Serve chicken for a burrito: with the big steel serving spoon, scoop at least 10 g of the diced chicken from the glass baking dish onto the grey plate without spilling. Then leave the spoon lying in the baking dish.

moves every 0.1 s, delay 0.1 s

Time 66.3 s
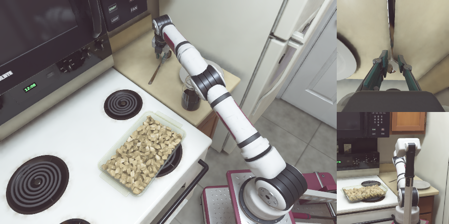C554 R491700480497596529408486536025e531643383

R500512497
R500508499
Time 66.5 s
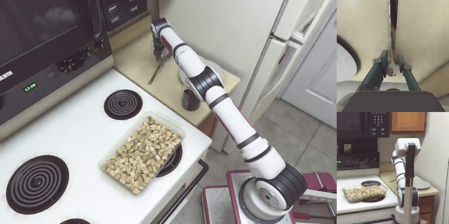C554 R491703479498596528407488536026e531643383

hold
hold
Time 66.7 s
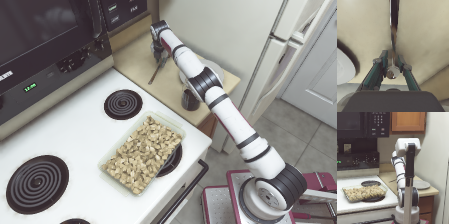C554 R491705479499596528407488535025e530644383

R501497499500500500500
hold
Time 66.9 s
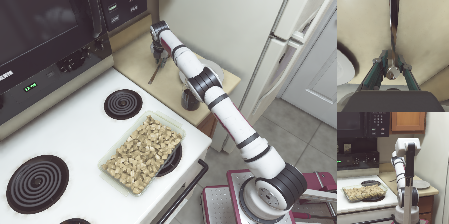C554 R491706479499596528407488535025e530644383

hold
R501498500
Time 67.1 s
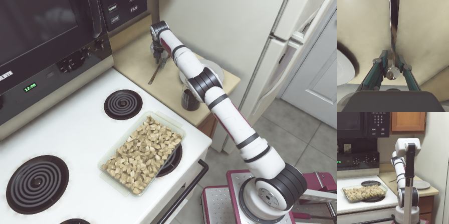C554 R491706479499596528407488535026e530644383

R501500500
R501502501500500499500
